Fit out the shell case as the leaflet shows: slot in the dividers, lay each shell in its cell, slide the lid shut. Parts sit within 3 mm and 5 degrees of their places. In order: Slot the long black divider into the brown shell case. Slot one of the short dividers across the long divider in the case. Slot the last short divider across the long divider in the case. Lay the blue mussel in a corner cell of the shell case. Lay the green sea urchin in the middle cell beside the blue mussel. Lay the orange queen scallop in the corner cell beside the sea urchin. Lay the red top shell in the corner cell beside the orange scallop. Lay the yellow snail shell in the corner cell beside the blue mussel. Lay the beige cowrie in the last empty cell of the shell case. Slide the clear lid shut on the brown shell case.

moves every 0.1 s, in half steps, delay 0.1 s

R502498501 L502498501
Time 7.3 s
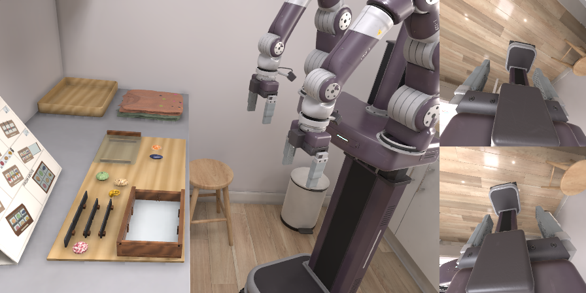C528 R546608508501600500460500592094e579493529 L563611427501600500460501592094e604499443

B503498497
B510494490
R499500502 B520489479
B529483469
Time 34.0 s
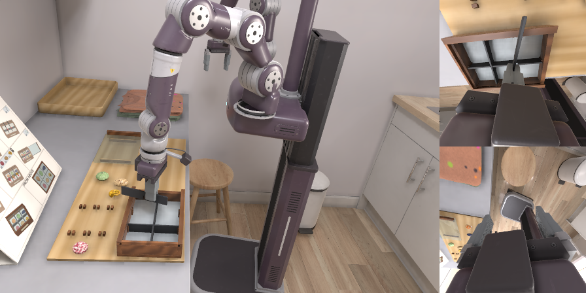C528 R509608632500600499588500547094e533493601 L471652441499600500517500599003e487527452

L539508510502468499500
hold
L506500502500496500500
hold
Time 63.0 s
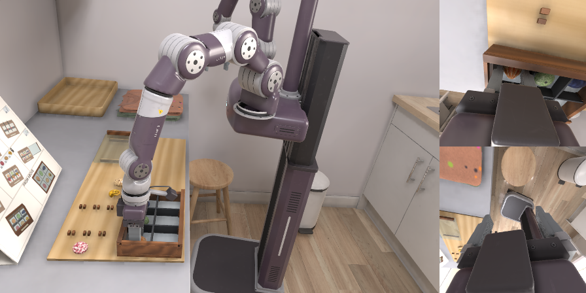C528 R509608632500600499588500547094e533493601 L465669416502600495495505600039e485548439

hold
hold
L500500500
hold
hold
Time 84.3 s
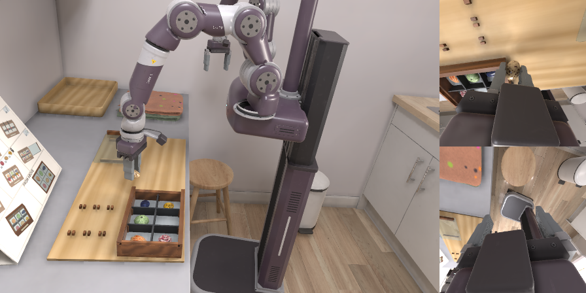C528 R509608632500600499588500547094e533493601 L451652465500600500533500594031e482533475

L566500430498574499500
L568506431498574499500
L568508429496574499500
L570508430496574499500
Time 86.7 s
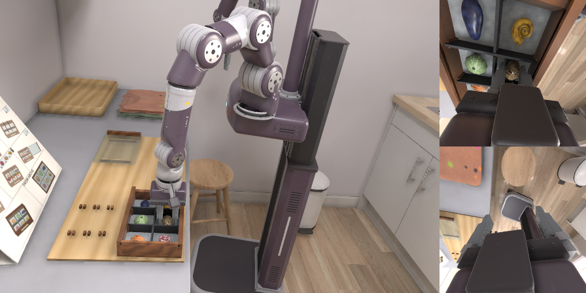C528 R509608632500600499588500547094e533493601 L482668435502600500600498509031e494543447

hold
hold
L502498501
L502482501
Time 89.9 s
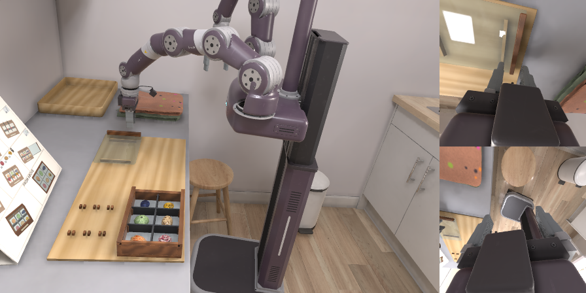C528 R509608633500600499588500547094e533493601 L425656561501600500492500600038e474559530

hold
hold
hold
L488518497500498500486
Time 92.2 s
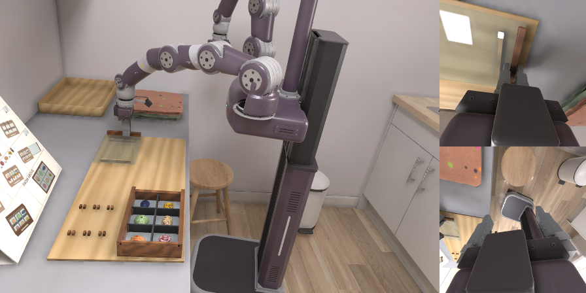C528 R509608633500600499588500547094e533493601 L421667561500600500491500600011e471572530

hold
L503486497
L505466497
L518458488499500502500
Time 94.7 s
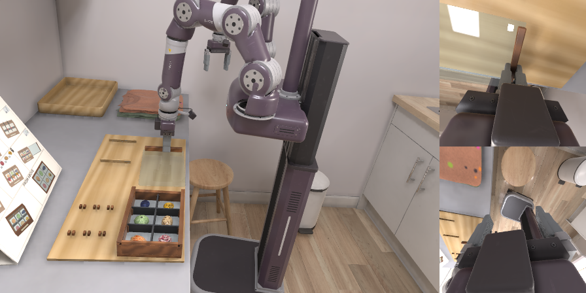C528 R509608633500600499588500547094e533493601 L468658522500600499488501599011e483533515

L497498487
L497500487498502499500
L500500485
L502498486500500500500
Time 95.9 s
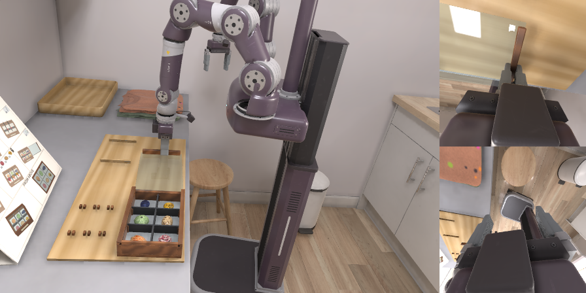C528 R509608633500600499588500547094e533493601 L467659517500600501489499599011e481533511

L507498489499504502500
L507500489500504500500
L507500487500504500500
L507498487500504500500
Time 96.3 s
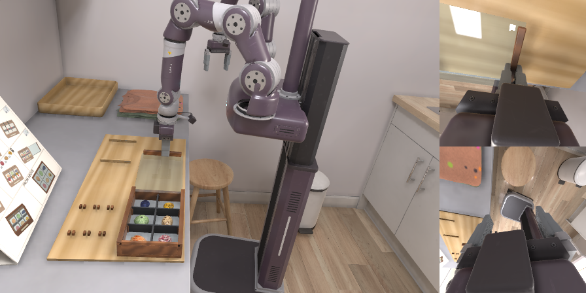C528 R509608633500600499588500547094e533493601 L468659515500600501492499600011e482533510

L507498489
L506498491
hold
hold
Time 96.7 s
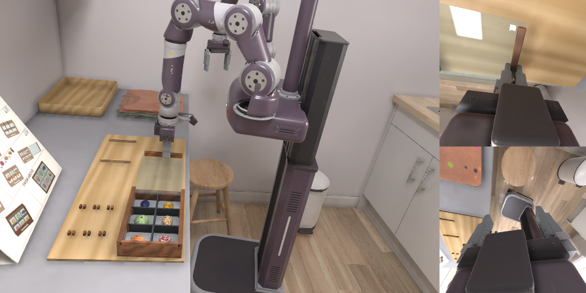C528 R509608633500600499588500547094e533493601 L470659513500600501494499600011e482533508

hold
hold
L503498472
L504498445
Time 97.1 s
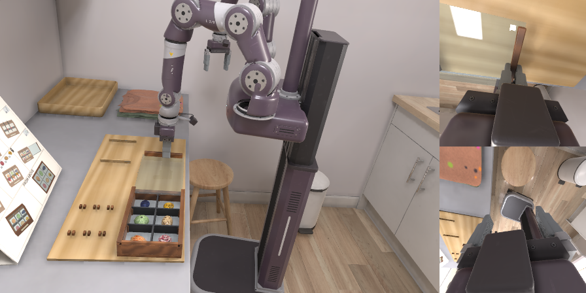C528 R509608633500600499588500547094e533493601 L469659513500600501494499600011e483533508

L506498431498500501500
L507500427498502501500
L506500429
L506500429
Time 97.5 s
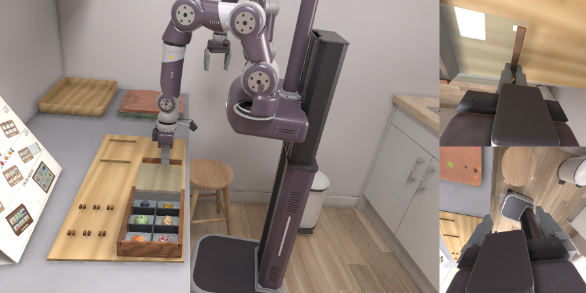C528 R509608633500600499588500547094e533493601 L470659499500600500494500600011e483532499

Re499500502 L508500430e493500447
Re499500504 L508500432e505502443
Re499498504 L506498431500500500500e519504445
Re499498504 L506498431e522504446
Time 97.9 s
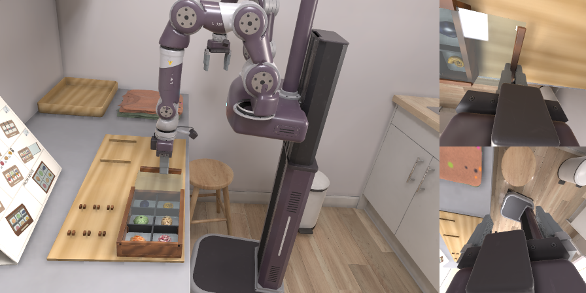C528 R509608633500600499588500547094e533493601 L471659485500600500495500600011e483532487

L506498431e516502446
L504498431e509500449
L503498433e507500450
L504498437498500501500e508500454
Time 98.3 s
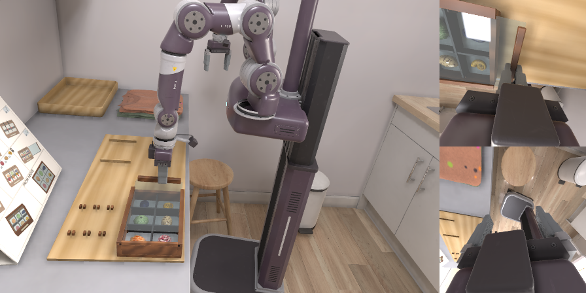C528 R509608632500600499588500547094e532493602 L472659471500600501494499600011e486533476

L502498453e504500468
L502498468e503500480
L502498478e505498487
L500496484e504498491
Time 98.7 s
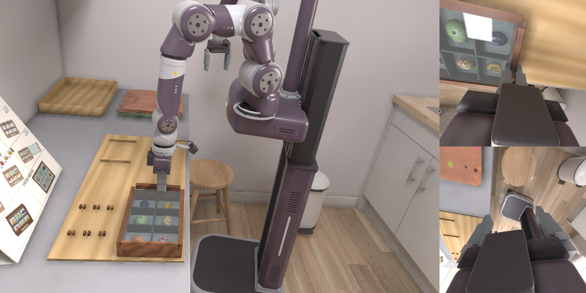C528 R509608632500600499588500547094e532493601 L473659463500600500494500600011e487533469

L501496490e502500494
Le501500498
hold
hold
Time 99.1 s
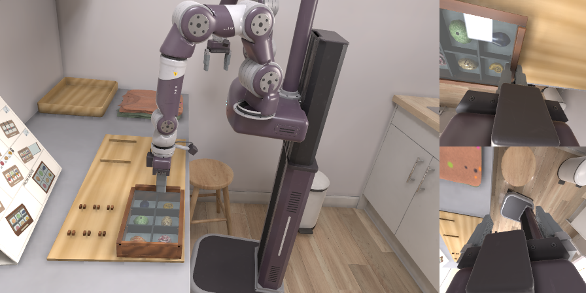C528 R509608633500600499588500547094e532493602 L473659461500600500494500600011e488533468

hold
hold
L501498498500502500519
hold
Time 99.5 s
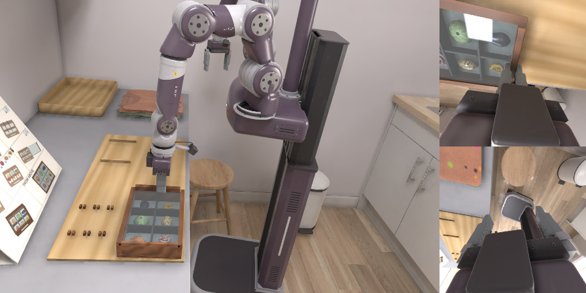C528 R509608633500600499588500547094e532493602 L473659461500600500494500600011e488533468

hold
L502500501499500502500
L502484501
L502456501
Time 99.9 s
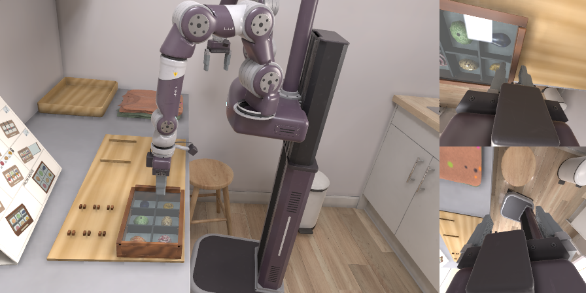C528 R509608632500600499588500547094e532493602 L473659461500600500495500600030e488533467

L502432501
L504422501
L504424501
L502430501
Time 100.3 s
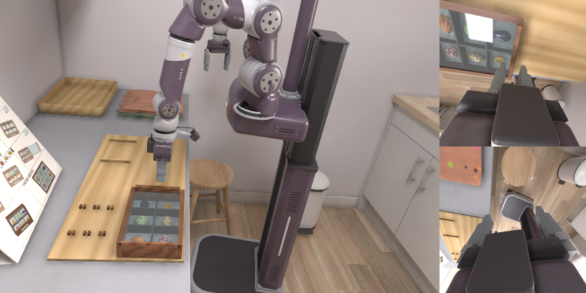C528 R509608632500600499588500547094e532493602 L473645461499600499495501600030e494523470

L500450500
L502476501
hold
hold
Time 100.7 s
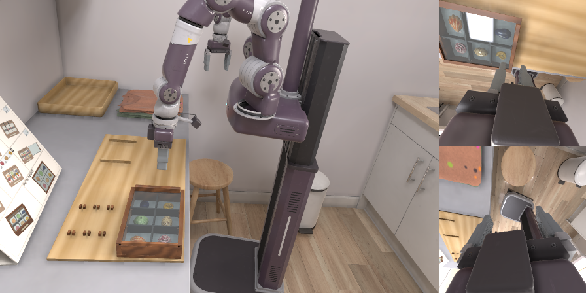C528 R509608633500600499588500547094e532493602 L473636461500600499495501600030e500515472

hold
hold
L500498500
L500500500
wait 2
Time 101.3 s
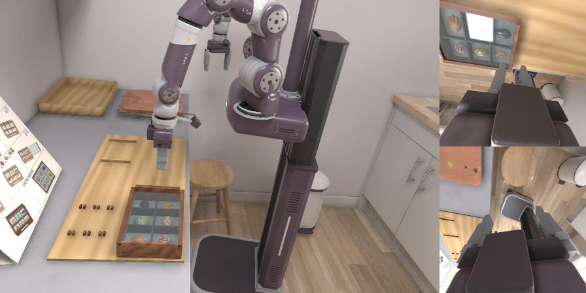C528 R509608632500600499588500547094e532493602 L473636461500600500495500600030e499515472

hold
hold
hold
hold
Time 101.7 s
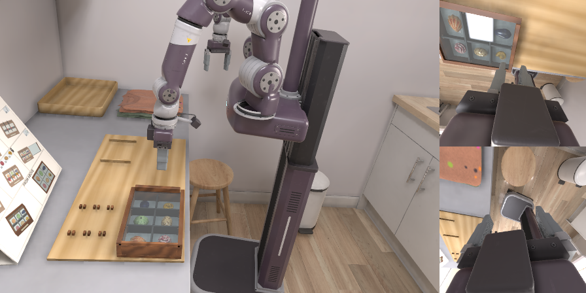C528 R509608632500600499588500547094e532493602 L473636461500600500495500600030e499515472

hold
hold
hold
hold
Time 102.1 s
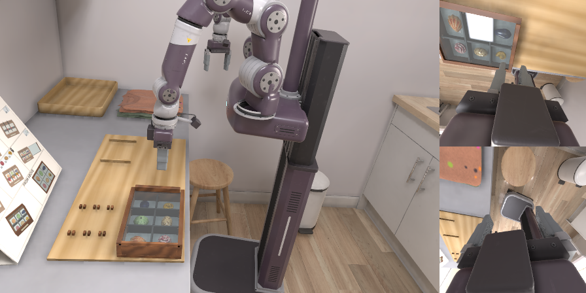C528 R509608632500600499588500547094e532493602 L473636461500600500495500600030e499515472

done
